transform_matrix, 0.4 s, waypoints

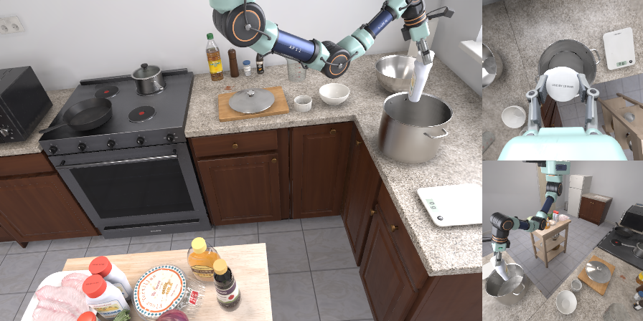R 591 281 393, 43 -2 -90, -4 -100 0, 50. Base. Camera 164 -875 950, -18 72 -67, 98 14 -11
matrix: 0.904 -0.038 0.427 0.591 -0.034 -0.999 -0.016 0.281 0.427 0.000 -0.904 0.393; gripper: 0.050
base: 0.000 0.000 0.000

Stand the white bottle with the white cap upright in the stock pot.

matrix: 0.903 -0.038 0.428 0.591 -0.034 -0.999 -0.017 0.281 0.428 0.001 -0.904 0.394; gripper: 0.041
base: 0.005 0.004 -0.009
